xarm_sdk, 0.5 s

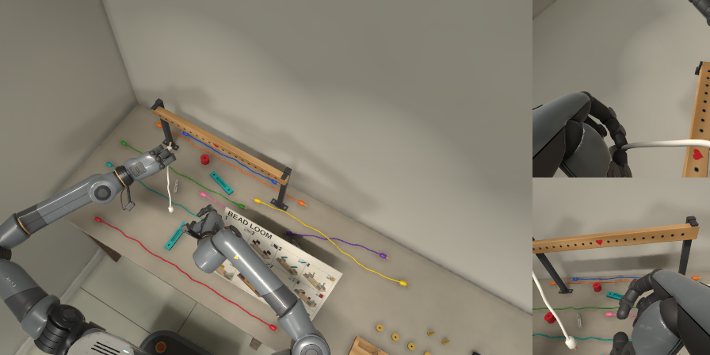R 516 72 293, 3 69 -72, 96 -22 -17, 6, tips 17 30 107, 25 62 109, 6 44 75, -13 40 67. L 636 230 386, 91 -5 -42, -28 67 -69, 0, tips 17 -37 108, 24 -50 109, 6 -45 63, -14 -43 56. Base. Camera 184 -246 1465, 43 15 -89, 44 -89 7
right.set_servo_cartesian([515.6, 72.0, 293.2, -166.6, -42.1, 68.1])
right.set_gripper_position(56)
right.move_thumb(17.5, 30.1, 107.3)
right.move_index(25.3, 62.1, 108.9)
right.move_middle(5.6, 43.7, 74.9)
right.move_ring(-13.1, 40.2, 66.6)
left.set_servo_cartesian([636.1, 230.4, 386.3, -121.3, 36.4, -113.3])
left.set_gripper_position(0)
left.move_thumb(17.2, -36.9, 107.8)
left.move_index(24.2, -49.8, 108.8)
left.move_middle(5.6, -44.9, 63.1)
left.move_ring(-13.5, -42.6, 56.2)
base.move(0.0, 0.0, 0.0)

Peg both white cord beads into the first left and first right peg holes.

right.set_servo_cartesian([520.3, 124.7, 239.1, -153.0, -52.5, 51.5])
right.set_gripper_position(57)
right.move_thumb(17.5, 29.9, 107.4)
right.move_index(25.2, 62.2, 109.0)
right.move_middle(5.6, 43.9, 74.3)
right.move_ring(-13.1, 40.2, 67.3)
left.set_servo_cartesian([599.7, 177.9, 441.2, -109.4, 41.6, -116.3])
left.move_thumb(19.3, -50.9, 100.2)
left.move_index(23.2, -36.8, 99.6)
left.move_middle(5.6, -44.9, 63.5)
left.move_ring(-13.4, -42.4, 56.5)
base.move(-0.3, 0.0, 0.0)
